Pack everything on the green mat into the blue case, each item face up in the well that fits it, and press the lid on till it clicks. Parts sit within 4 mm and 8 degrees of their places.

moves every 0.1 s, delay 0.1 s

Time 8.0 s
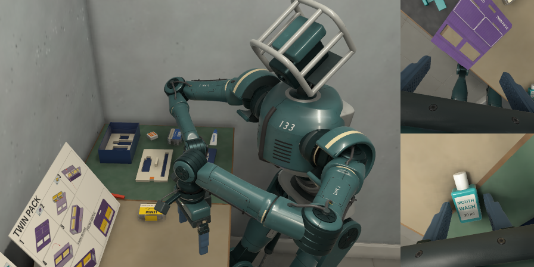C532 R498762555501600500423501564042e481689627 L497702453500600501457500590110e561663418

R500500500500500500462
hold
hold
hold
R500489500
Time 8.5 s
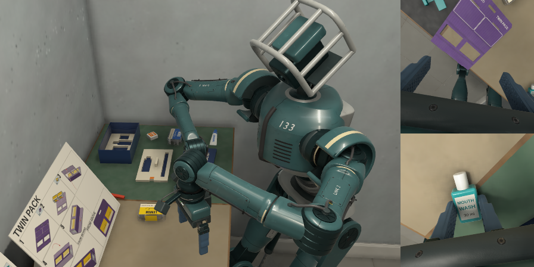C532 R498762555501600500423501564035e481689627 L497702453500600501457500590110e561663418

R499476501500501500500
R494465507500503500500e503479510
R488459514500504500500
R480463525501507500500
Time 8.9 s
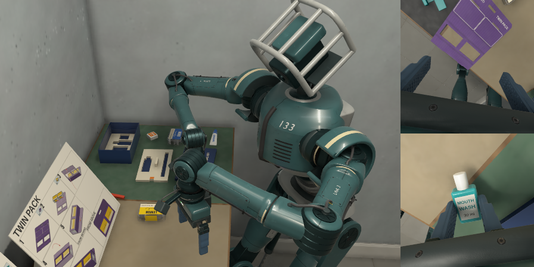C532 R495748558501600499425501567035e483682632 L497702453500600501457499590110e561663418

R472471534501510499500
R467481539500512499500
R465489542500512500500
R464495544501512501500
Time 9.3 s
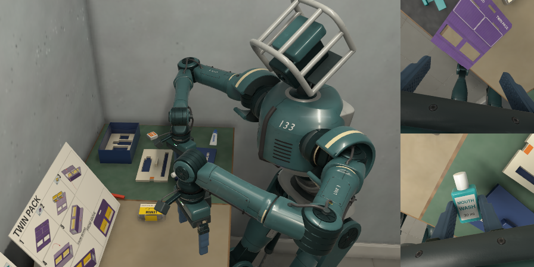C532 R482738574501600499437502578035e496676648 L497702453500600501457499590110e561663418

R464499543501513501500
R464500543501513500500
R464500543501513500500
R464500543501513500500
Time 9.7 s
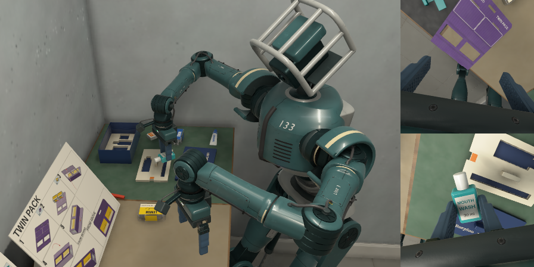C532 R466738593501600500454501589035e507675656 L497702453500600501457499590110e561663418

R464500543500513500500
R464500543500513501500
R464500544501513501500
R464500543501513500500
